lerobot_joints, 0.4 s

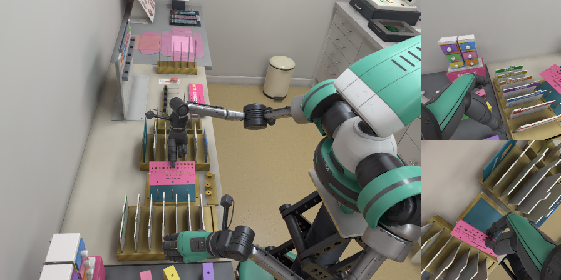R joints 48 33 -23 79 54 -106 109, 556 -241 111, 4 75 -66, 0 -66 -75, 0, tips 15 41 124, 24 53 125, 6 54 125, -10 42 56, -22 42 51. L joints 31 24 -14 107 44 -77 37, 547 114 171, 1 -56 -83, -100 0 -1, 96, tips 15 12 123, 21 -106 124, 4 -106 125, -13 -107 122, -28 -104 102. Torso joints 300. Base. Camera 640 632 1001, -18 -73 -65, -98 16 9
{"right_j1.pos": 47.8, "right_j2.pos": 33.1, "right_j3.pos": -22.7, "right_j4.pos": 79.3, "right_j5.pos": 53.9, "right_j6.pos": -106.4, "right_j7.pos": 108.8, "right_grip.pos": 0, "right_thumb_x.pos": 14.8, "right_thumb_y.pos": 41.3, "right_thumb_z.pos": 124.0, "right_index_x.pos": 24.1, "right_index_y.pos": 52.8, "right_index_z.pos": 125.4, "right_middle_x.pos": 6.4, "right_middle_y.pos": 54.0, "right_middle_z.pos": 124.6, "right_ring_x.pos": -10.1, "right_ring_y.pos": 42.4, "right_ring_z.pos": 56.0, "right_little_x.pos": -22.1, "right_little_y.pos": 42.3, "right_little_z.pos": 50.9, "left_j1.pos": 30.8, "left_j2.pos": 24.0, "left_j3.pos": -13.7, "left_j4.pos": 107.4, "left_j5.pos": 44.1, "left_j6.pos": -77.5, "left_j7.pos": 37.3, "left_grip.pos": 100, "left_thumb_x.pos": 15.0, "left_thumb_y.pos": 12.0, "left_thumb_z.pos": 123.1, "left_index_x.pos": 21.1, "left_index_y.pos": -105.7, "left_index_z.pos": 124.2, "left_middle_x.pos": 4.0, "left_middle_y.pos": -106.2, "left_middle_z.pos": 125.3, "left_ring_x.pos": -12.6, "left_ring_y.pos": -106.9, "left_ring_z.pos": 121.5, "left_little_x.pos": -28.1, "left_little_y.pos": -104.4, "left_little_z.pos": 102.2, "t1.pos": 300.5, "forward.pos": 0.0, "left.pos": 0.0, "turn_left.pos": 0.0}

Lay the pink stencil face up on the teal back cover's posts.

{"right_j1.pos": 46.4, "right_j2.pos": 32.6, "right_j3.pos": -21.7, "right_j4.pos": 77.8, "right_j5.pos": 54.8, "right_j6.pos": -105.4, "right_j7.pos": 110.7, "right_grip.pos": 1, "right_thumb_x.pos": 17.8, "right_thumb_y.pos": 57.3, "right_thumb_z.pos": 118.0, "right_index_x.pos": 21.8, "right_index_y.pos": 44.3, "right_index_z.pos": 121.7, "right_middle_x.pos": 5.2, "right_middle_y.pos": 47.1, "right_middle_z.pos": 121.8, "right_ring_x.pos": -10.1, "right_ring_y.pos": 43.4, "right_ring_z.pos": 56.0, "right_little_x.pos": -21.7, "right_little_y.pos": 42.4, "right_little_z.pos": 50.7, "left_j1.pos": 30.8, "left_j2.pos": 24.0, "left_j3.pos": -13.7, "left_j4.pos": 107.4, "left_j5.pos": 44.0, "left_j6.pos": -77.5, "left_j7.pos": 37.3, "left_grip.pos": 100, "left_thumb_x.pos": 15.0, "left_thumb_y.pos": 12.0, "left_thumb_z.pos": 123.1, "left_index_x.pos": 21.1, "left_index_y.pos": -105.7, "left_index_z.pos": 124.2, "left_middle_x.pos": 3.9, "left_middle_y.pos": -106.2, "left_middle_z.pos": 125.3, "left_ring_x.pos": -12.6, "left_ring_y.pos": -106.9, "left_ring_z.pos": 121.5, "left_little_x.pos": -28.1, "left_little_y.pos": -104.4, "left_little_z.pos": 102.2, "t1.pos": 300.6, "forward.pos": -0.1, "left.pos": 0.1, "turn_left.pos": 0.0}
